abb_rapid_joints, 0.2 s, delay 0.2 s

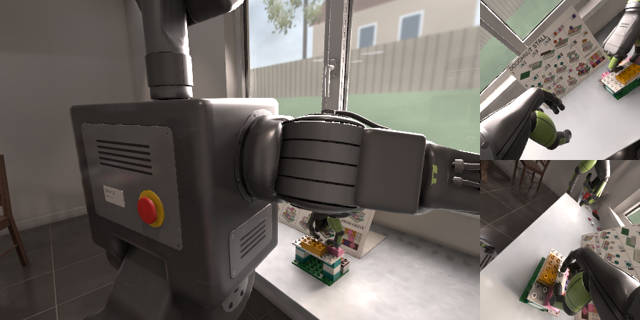R joints 73 57 -93 116 83 -42 -14, 399 -132 849, -1 1 -100, 35 94 0, 13, tips 18 27 106, 18 66 108, 6 44 65, -10 42 58, -21 41 52. L joints 74 48 -78 133 50 -81 64, 405 104 946, 0 0 -100, -94 34 0, 40, tips 15 -19 125, 24 -74 126, 6 -74 125, -10 -40 66, -21 -39 59. Torso joints 406. Base. Camera -236 -300 1234, 80 56 -22, 56 -82 -3
T_ROB_R: MoveAbsJ [72.5,57.4,-92.5,116.0,82.6,-42.4,-13.7], vmax, fine, tool0;
T_ROB_R: g_MoveTo 13.0;
T_ROB_R: Set_thumb [17.5,27.3,106.3];
T_ROB_R: Set_index [17.7,66.3,107.5];
T_ROB_R: Set_middle [6.4,44.5,65.1];
T_ROB_R: Set_ring [-10.1,41.9,57.8];
T_ROB_R: Set_little [-21.4,41.1,52.5];
T_ROB_L: MoveAbsJ [74.4,47.9,-77.8,133.4,49.7,-80.9,64.3], vmax, fine, tool0;
T_ROB_L: g_MoveTo 40.2;
T_ROB_L: Set_thumb [14.9,-18.9,124.5];
T_ROB_L: Set_index [23.7,-73.8,125.6];
T_ROB_L: Set_middle [5.9,-74.3,125.2];
T_ROB_L: Set_ring [-9.7,-39.8,65.7];
T_ROB_L: Set_little [-21.0,-39.1,59.1];
Set_torso [406.1];
Set_base [0.0,0.0,0.0];

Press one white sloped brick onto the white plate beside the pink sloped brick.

T_ROB_R: MoveAbsJ [73.2,57.5,-92.0,116.0,84.8,-43.4,-16.6], vmax, fine, tool0;
T_ROB_R: g_MoveTo 16.0;
T_ROB_R: Set_thumb [17.5,24.9,106.4];
T_ROB_R: Set_index [17.6,68.2,107.5];
T_ROB_R: Set_middle [6.4,43.5,69.1];
T_ROB_R: Set_ring [-10.1,41.9,59.9];
T_ROB_R: Set_little [-21.4,39.6,55.0];
T_ROB_L: MoveAbsJ [74.4,47.9,-77.8,133.4,49.7,-80.9,64.4], vmax, fine, tool0;
T_ROB_L: g_MoveTo 40.1;
T_ROB_L: Set_thumb [14.9,-18.8,124.7];
T_ROB_L: Set_index [23.7,-74.0,125.8];
T_ROB_L: Set_middle [5.9,-73.8,124.8];
T_ROB_L: Set_little [-21.2,-39.1,59.0];
Set_base [0.1,0.0,0.0];
